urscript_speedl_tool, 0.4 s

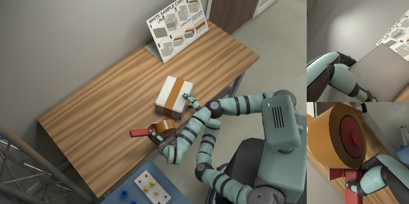R -62 1263 539, -69 -8 72, 1 99 12, 16, tips 18 25 104, 15 56 106, 3 51 105. L 142 1354 770, -62 45 65, 31 89 -33, 78, tips 13 6 105, 18 -85 105, 4 -85 105. Base. Camera 1419, -3 87 49, 100 4 0

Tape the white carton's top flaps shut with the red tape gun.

speedl(in_tool([-0.003, -0.077, 0.026, -0.20, 0.01, 0.45]), a=5) # right
rq_move(251) # right
set_thumb([-0.009, -0.003, 0.000]) # right
set_index([0.000, 0.000, 0.000]) # right
set_middle([0.000, 0.000, 0.000]) # right
speedl(in_tool([0.000, 0.000, 0.000, 0.00, 0.00, 0.00]), a=5) # left
rq_move(56) # left
set_thumb([0.000, 0.000, 0.000]) # left
set_index([0.000, 0.000, 0.000]) # left
set_middle([0.000, 0.000, 0.000]) # left
set_base([0.000, 0.000, 0.000])
